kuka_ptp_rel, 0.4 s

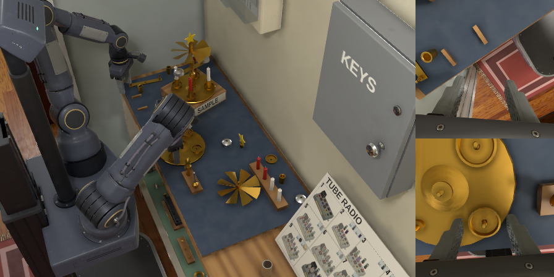R joints -22 52 24 105 -47 52 78, 362 53 43, 0 -2 -100, 0 -100 2, 55. L joints 11 -1 -17 121 -23 52 -55, 296 381 136, 0 0 -100, -64 -77 0, 51. Torso joints 498. Base. Camera 34 -1103 1386, 26 64 -73, 92 -40 -3

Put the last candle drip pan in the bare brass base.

R: PTP_REL {A1 1.89, A2 -2.39, A3 1.21, A4 -2.37, A5 2.36, A6 3.68, A7 -4.49}
